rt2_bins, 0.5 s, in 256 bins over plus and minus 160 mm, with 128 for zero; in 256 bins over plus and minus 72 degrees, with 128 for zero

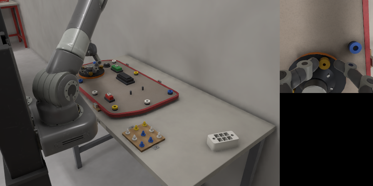R 349 549 939, 0 0 -100, -99 15 0, 30, tips 0 -27 176, 30 124 158, 0 26 178, -30 124 158. Base. Camera -54 -757 1516, 44 76 -48, 86 -51 -2

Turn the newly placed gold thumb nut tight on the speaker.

0 101 127 127 128 128 128 205 128 128 128 128 128 128 128 128 128 128 129 127 128 128 128
